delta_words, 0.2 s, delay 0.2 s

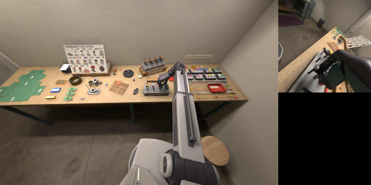R 217 700 588, -1 100 -1, -100 -1 -5, 19, tips 15 30 122, 23 64 123, 6 64 123, -8 29 64, -17 31 56. Base. Camera 1678, 0 82 58, 100 0 0

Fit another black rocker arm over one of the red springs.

R down 9 close 15t502516494i499491498m499493497r500500499l501499501 B500500500
